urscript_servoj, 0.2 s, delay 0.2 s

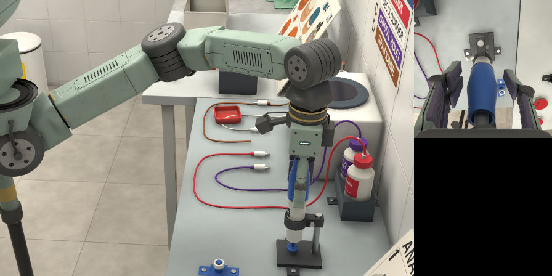R joints -35 112 82 74 71 103 138, 796 -48 167, 0 0 -100, 0 -100 0, 64. Torso joints 582. Base. Camera 769 -941 824, -13 84 -53, 99 16 0
servoj([-0.6123, 1.9530, 1.4302, 1.2884, 1.2321, 1.8046, 2.4002])
rq_move(118)
set_torso([0.582])
set_base([0.000, 0.000, 0.0000])

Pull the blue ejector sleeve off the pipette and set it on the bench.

servoj([-0.6161, 1.9563, 1.4264, 1.2912, 1.2303, 1.8064, 2.3996])
rq_move(203)
set_base([0.000, 0.000, -0.0003])
